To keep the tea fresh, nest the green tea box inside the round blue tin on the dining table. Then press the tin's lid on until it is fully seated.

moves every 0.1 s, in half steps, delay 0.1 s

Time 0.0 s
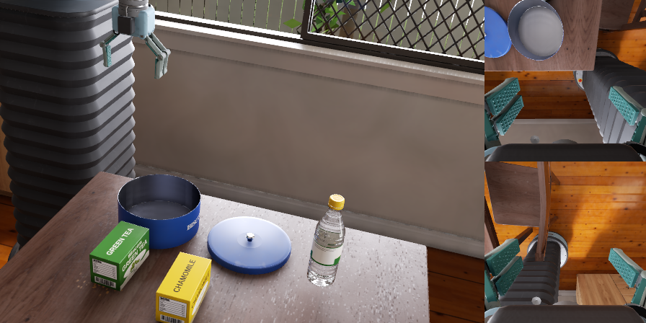C529 R296611526500600500404500527120e311572581 L448617553500600500404500526120e484520581

hold
L501498497
L506494483494502500500
L516488458485502501500
L528480432475502503500
L544472411467502502500
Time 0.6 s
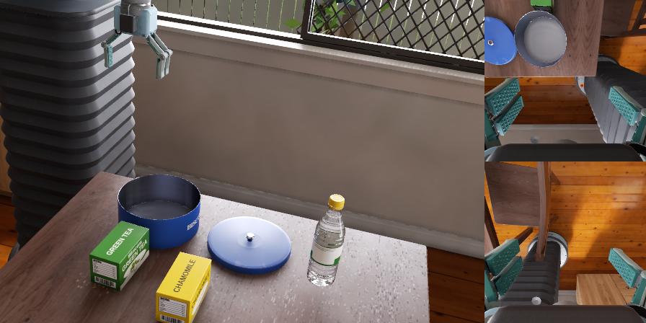C529 R296611526500600500404500527120e311572581 L451614545499600491404501528120e489523585

L563462394461500499500
L580458387459496498500
L594458386456492495500
L603470398459488492500
Re502500499 L606484407465484492500e516640513
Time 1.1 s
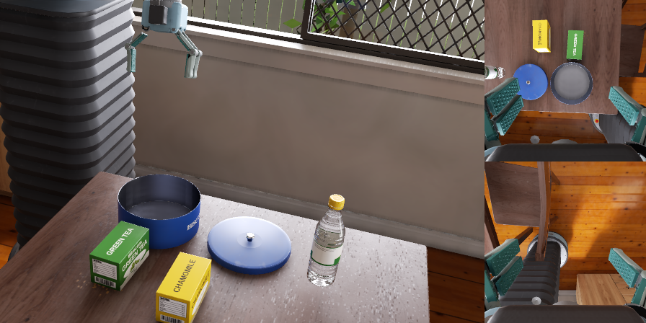C529 R296611526500600500404500527120e311572581 L473604517500590457403511523120e501546594

L597508423475482495500
L571534438485482495500
L537556446497484497500
L496570450506492500500
L458574456514500503500
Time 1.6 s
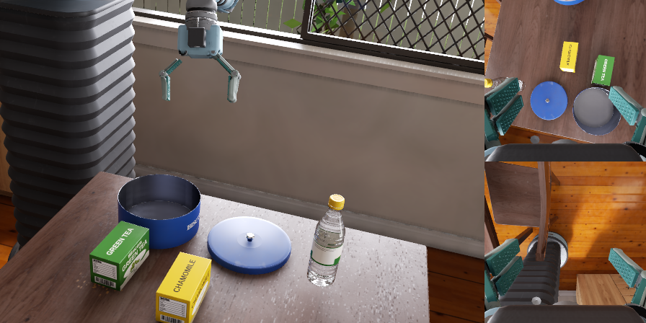C529 R296611526500600500404500527120e311572581 L488614501504587451401511511120e491581586

L423570460517506505500
L403556468518514504500
L393542476518518504500
L397526481517520505500
L412514488513518501500
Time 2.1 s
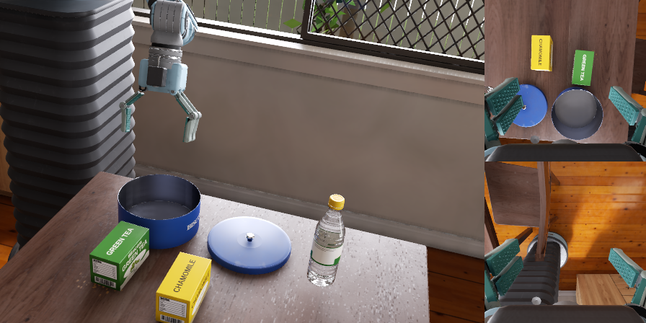C529 R296611526500600500404500527120e311572581 L464628492493594467403502526120e466592568

L433506493509514501500
L463500497505508502500
R501498502 L487498499503504501500
hold
hold
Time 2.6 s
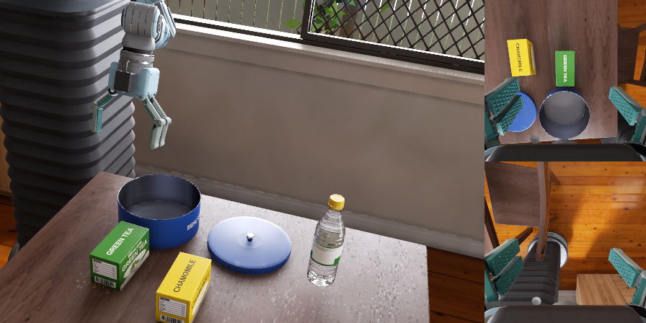C529 R296611526500600500404500527120e311572581 L455629491491596473406500533120e458592564

hold
hold
R498506501e500508500 L498506501e501508502
R500518500e500518500 L498518501e500520500
R500532500e500532500 L500532500e500532500
R500540500e500542500 L500540500e500540500
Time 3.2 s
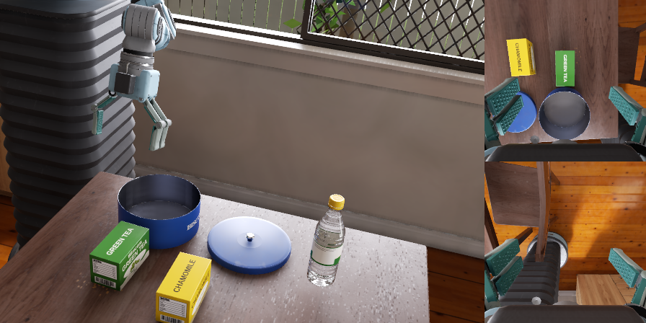C529 R296614526500600500404500527120e311576581 L455632491491596473405500533120e458595564

R500550500e501548502 L500550500e501546502
R500550500e501548502 L500550500e501546502
R500542500e500544500 L500542500e500542500
R501542502e500544500 L501542502e500544500
R501544502e500544500 L501544502e500544500
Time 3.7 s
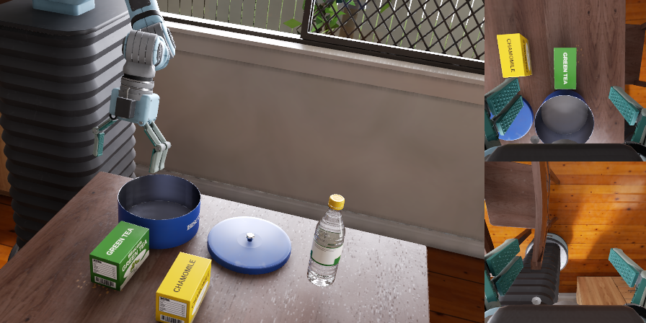C529 R296627526500600500404500527120e311588581 L455644491491596473405500533120e458607564

R500542500e500542500 L500540500e500542500
R500540500e500540500 L500538500e500542500
R500540500e500542500 L500540500e500542500
R500538500e500542500 L500540500e500542500
R500542500e500544500 L500544500e500544500
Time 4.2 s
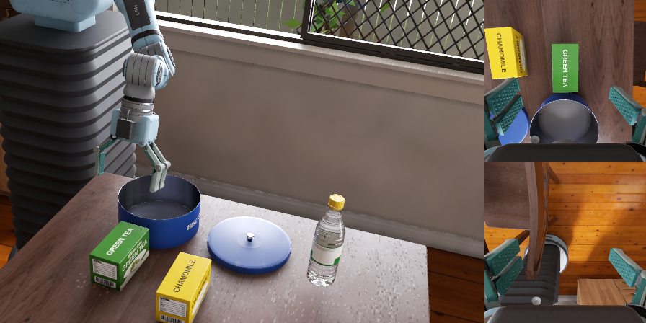C529 R296638526500600500404500527120e311599581 L455656491491596473405500533120e458619564

R501544502e500546500 L500544500e500546500
R500544500e500544500 L500542500e500544500
R498542501e500544500 L500540500e500544500
R498532501e499538498 L498532501e502542499
R500520500e499526498 L498520501e502530499
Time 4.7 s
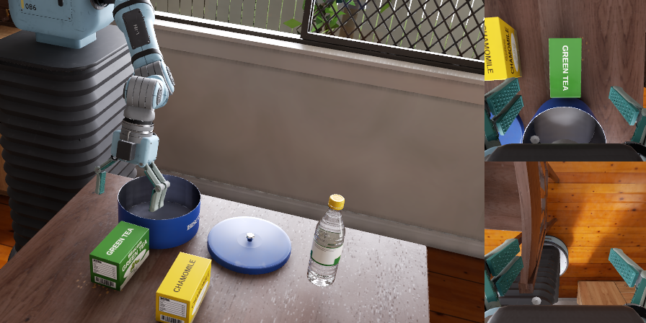C529 R296649526500600500404500527120e311611581 L455667491491596473405500533120e458631564

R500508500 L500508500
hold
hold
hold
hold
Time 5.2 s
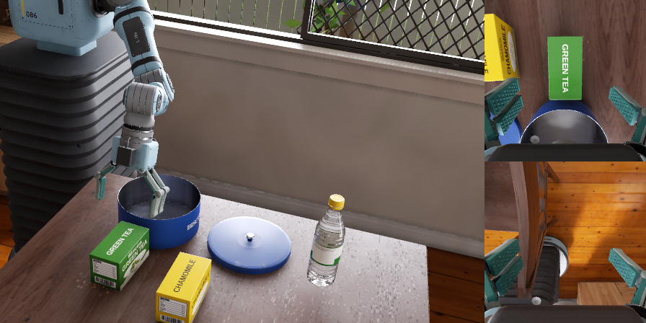C529 R296651526500600500404500527120e311612581 L455669491491596473405500533120e458632564

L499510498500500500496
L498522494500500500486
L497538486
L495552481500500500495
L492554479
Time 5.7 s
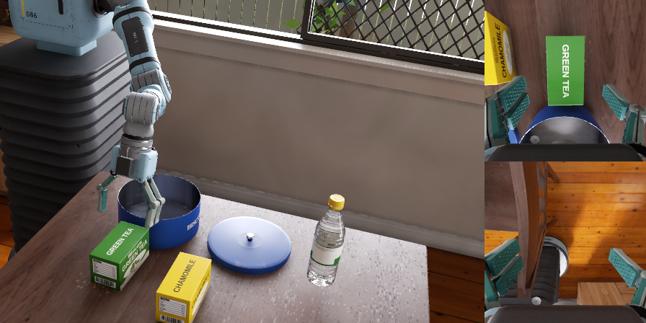C529 R296651526500600500404500527120e311612581 L454677488490596474406499533101e455632563

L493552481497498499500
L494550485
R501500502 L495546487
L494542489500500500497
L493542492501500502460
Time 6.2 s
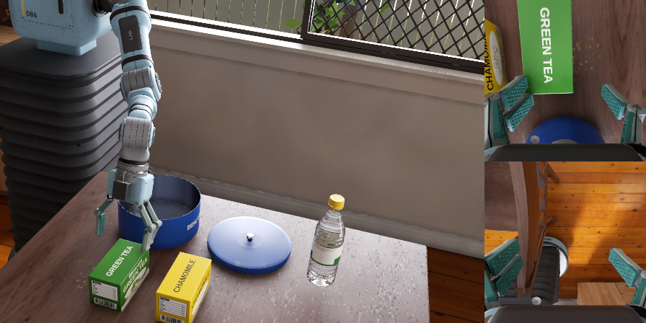C529 R296651527500600500404500527120e311613581 L453686484493596472405502532101e450629559

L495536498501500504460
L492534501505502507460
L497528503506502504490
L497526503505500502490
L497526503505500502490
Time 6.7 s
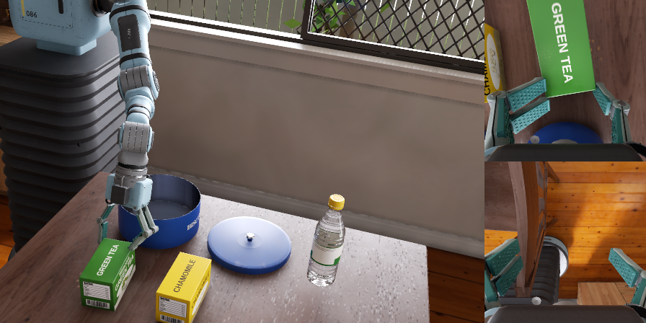C529 R296651527500600500404500527120e311613581 L453687484492595471405502532082e450629559

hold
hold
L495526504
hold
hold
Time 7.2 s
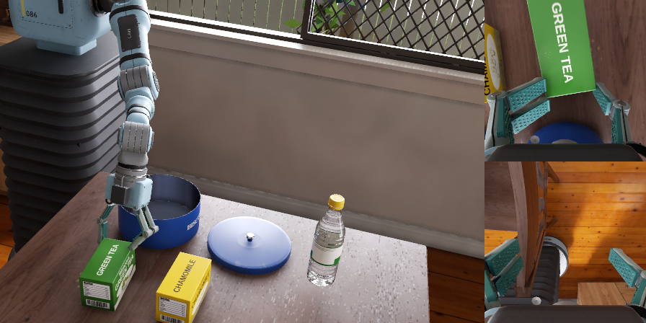C529 R296651527500600500404500527120e311613581 L453688484492595471405502532082e450629559

hold
L495514504505500502516
L494498502
L499468496
L498442494499498503500
L495444493491492503500
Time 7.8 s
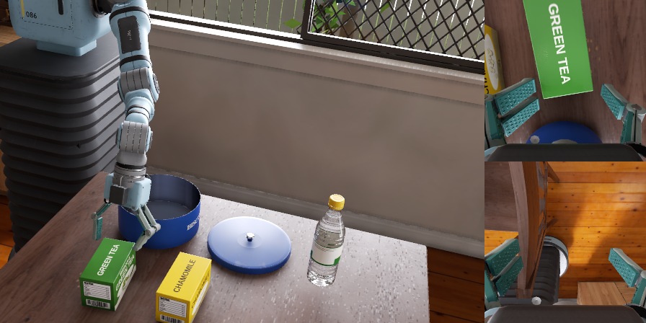C529 R296651525500600500404500527120e311612581 L452684483491596472405501532103e451629559

L493460488483486506500
L494476483479482506500
L495484481479482506500
L494490483483486506500
L494492489487492505500
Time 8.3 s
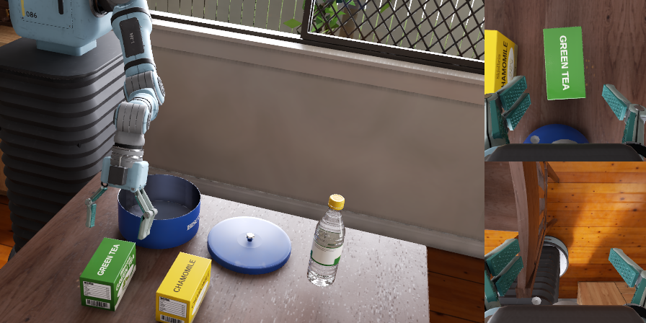C529 R296651526500600500404500527120e311612581 L451675479493590457402501518106e453635564

hold
hold
hold
hold
L501510497500500500497
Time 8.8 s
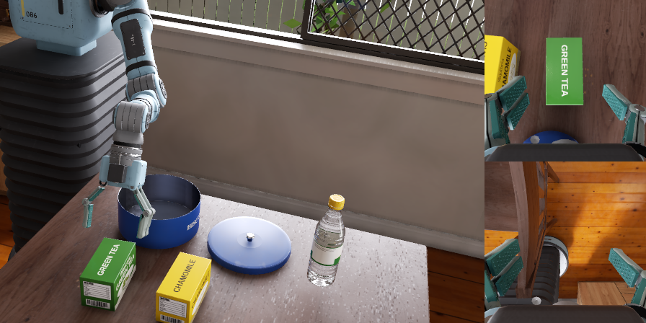C529 R296651526500600500404500527120e311613581 L450675478492588453401500516106e454636565

L502520493500498500495
L500534489
L500546487
L500550487
L500546487
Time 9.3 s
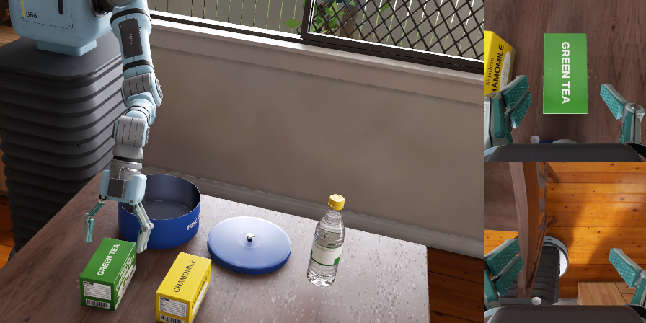C529 R296651526500600500404500527120e311613581 L451685475492588453401499516101e450634562

L498536490
L500526494
L499514498
hold
L500500500
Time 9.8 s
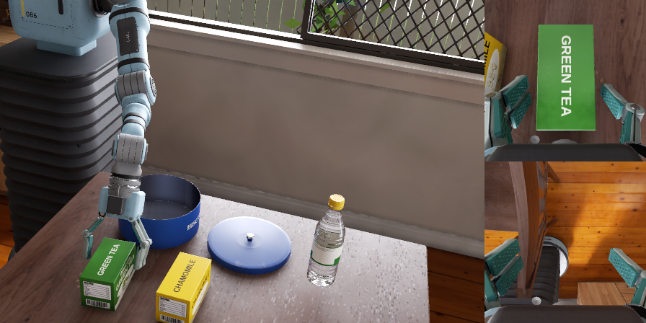C529 R296651526500600500404500527120e311613581 L450691474493588453401500516101e448632560

L500500500500500500460
L500500500500500500460
L500500500500500500460
L500500500500500500460
L500498500500500500460
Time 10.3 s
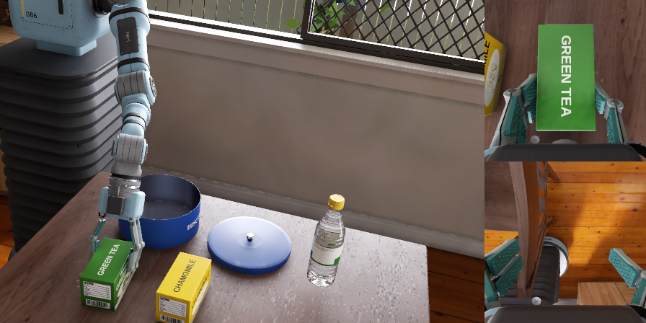C529 R296651526500600500404500527120e311613581 L450691474492588453401500516068e448632560

L500500500500500500490
L500500500500500500490
L500500500500500500490
hold
hold
hold
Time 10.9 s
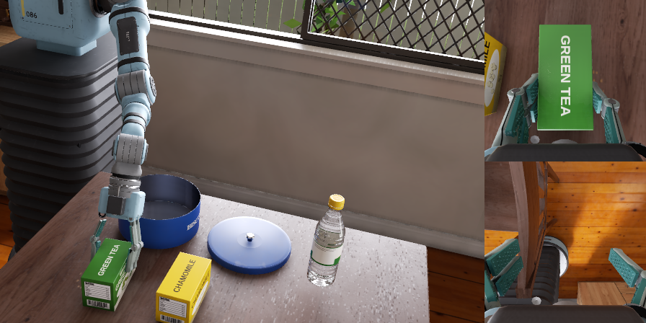C529 R296651526500600500404500527120e311613581 L450691474492588453401500516065e448632560

hold
L500488500
L500472500
L501448502
L499426503
L501410502
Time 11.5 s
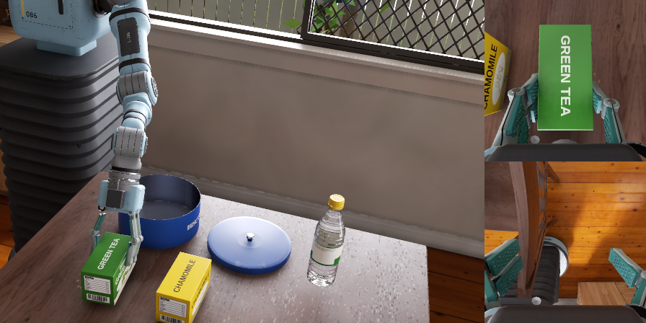C529 R296651526500600500404500527120e311612581 L450683474493588453401500515065e450633561

L503404508
L508422527501490502500
L516448549501480502500
L521474569503472501500
L525494580503468501500
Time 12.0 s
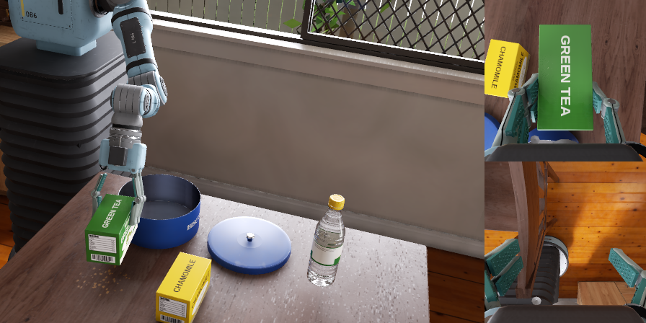C529 R296651526500600500404500527120e311612581 L453663482498587451400500505065e458636567

L528502588503466501500
L527504590503466501500
L526506588504466500500
L524506589504466500500
L525504591505464502500
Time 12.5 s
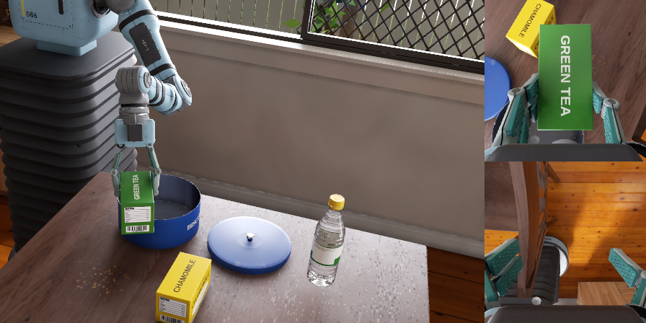C529 R296651526500600500404500527120e311612581 L459663505513587452404500473065e473642583

L522504588505466502500
L521504584504468500500
L519504574504472500500
L514502555504478500500
L508502533503486501500
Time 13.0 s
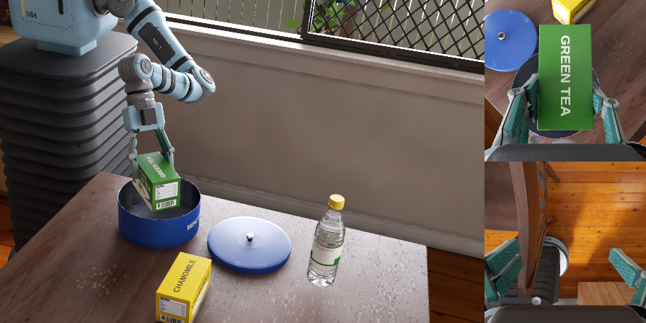C529 R296651526500600500404500527120e311612581 L464664526525587458415499448065e485638594

L506500515502492499500
hold
hold
hold
L500510500
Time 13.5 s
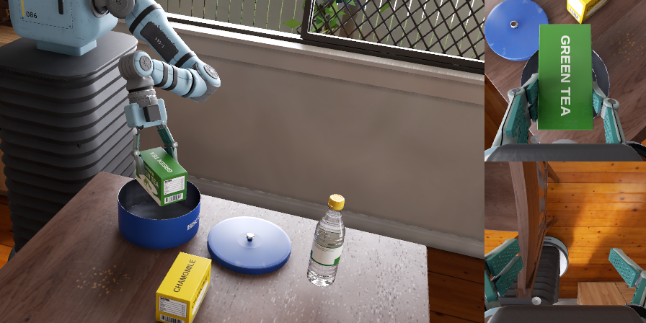C529 R296651526500600500404500527120e311613581 L465664529527588461417500444065e485637594

L498526501
L499548503
L501564502
L500572500
L498574501
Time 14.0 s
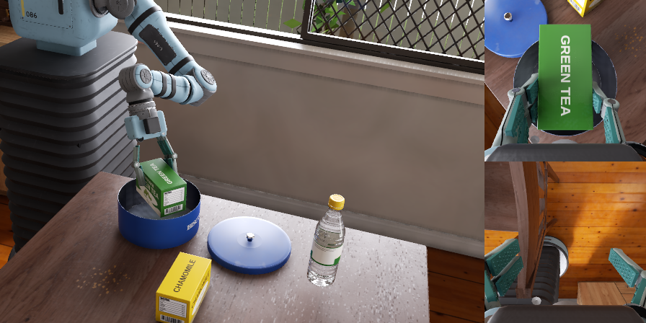C529 R296651526500600500404500527120e311613581 L465676529527588461418501443065e481645600

L499562503
L499544503
L499530503
L499522503
hold
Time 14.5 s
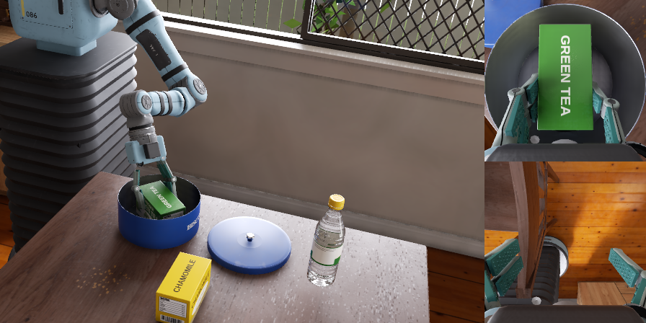C529 R296651526500600500404500527120e311613581 L465689529527588461418500443065e476651605

L498504501
L500504500
hold
L500504500500500500520
hold
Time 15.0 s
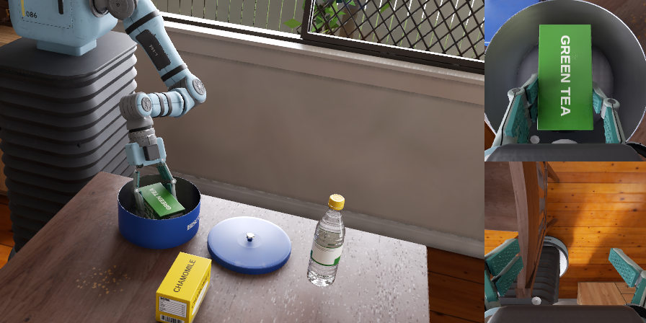C529 R296651526500600500404500527120e311613581 L465690529527588460417500444066e476651605

hold
hold
hold
hold
L500486500
L500470500
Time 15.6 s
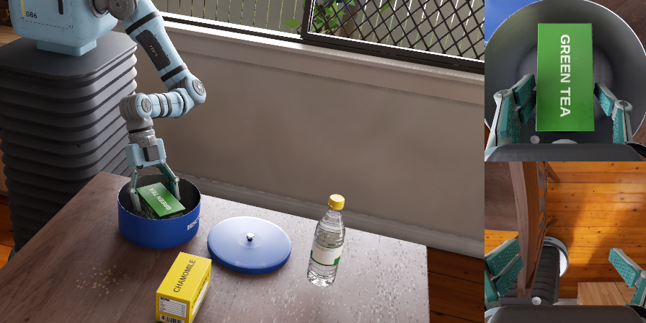C529 R296651526500600500404500527120e311613581 L465690529527588460417500444085e476650605

L500444500
L506420498503500501496
L527418488503498501500
L553432476503496503492
L577464467506494504500
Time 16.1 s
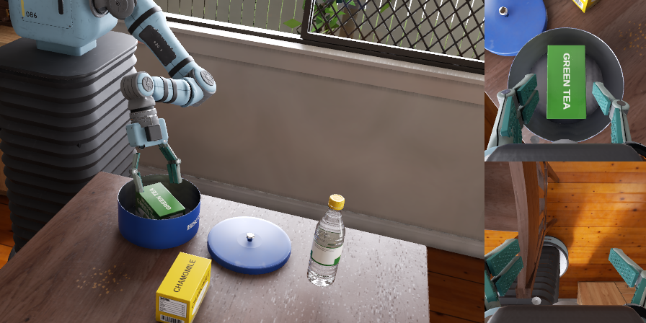C529 R296651526500600500404500527120e311613581 L469673528527588461418500443079e488635597

L595492463506492504493
L602506464505492502500
L603508468503492503489
L608508475503490503500
L607508484503490503489
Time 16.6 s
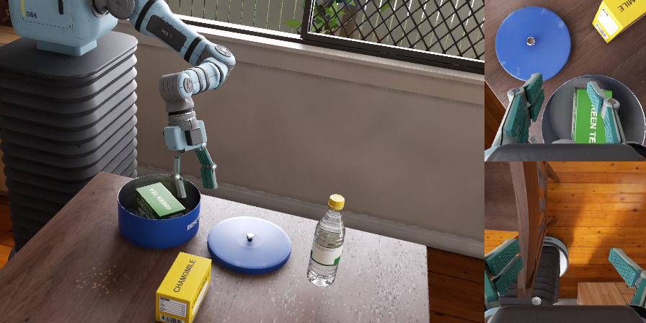C529 R296651526500600500404500527120e311613581 L495672519525592468422500437057e495622595

L600508488503492501500
L593508491502492499496
L568506494502494499500
L542504497
L519502499
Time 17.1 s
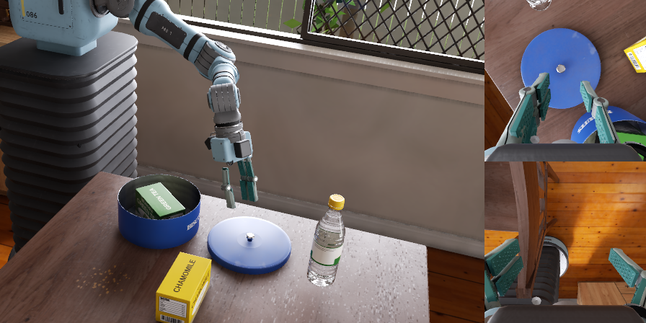C529 R296651526500600500404500527120e311613581 L517674516523594473426499432046e494621591

hold
hold
L503510497
L508522493500502500500
L514540486500506500500
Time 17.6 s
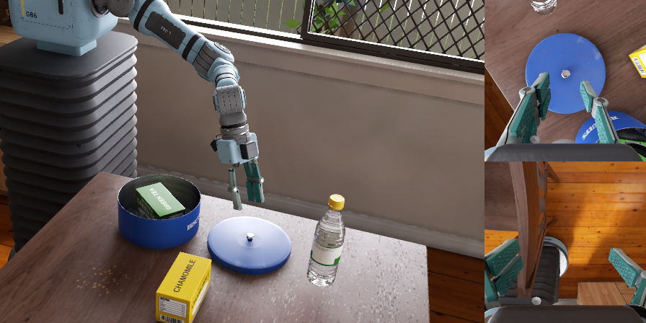C529 R296651526500600500404500527120e311613581 L519676516525593473426500432046e492623589

L516556479499508498500
L514560480499506498500
L510552486
L507546491499502496500
L505538492
